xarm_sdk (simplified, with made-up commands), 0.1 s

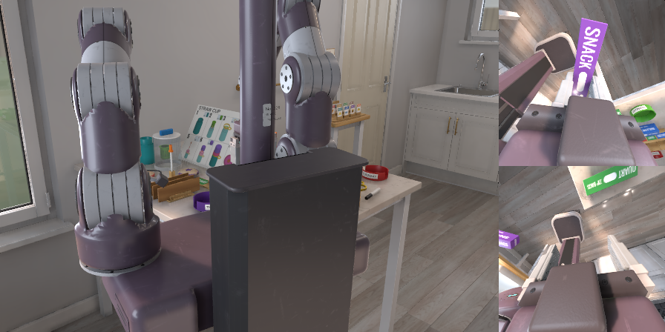R 342 -232 1192, 0 0 -100, 0 -100 0, 94. L 363 106 1070, -1 0 -100, 86 -51 -1, 33. Base. Camera -593 333 1555, 82 -48 -32, -51 -86 0
right.set_servo_cartesian([341.6, -231.8, 1192.5, 179.8, 0.1, 0.1])
right.set_gripper_position(850)
left.set_servo_cartesian([363.0, 105.8, 1069.5, -179.5, 0.2, 59.4])
left.set_gripper_position(301)
base.move(0.0, 0.0, 0.0)

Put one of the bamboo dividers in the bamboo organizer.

right.set_servo_cartesian([340.9, -233.0, 1192.4, 180.0, 0.1, 0.0])
left.set_servo_cartesian([362.3, 104.8, 1070.1, -179.5, 0.0, 59.4])
left.set_gripper_position(272)
base.move(1.9, 16.3, -0.1)
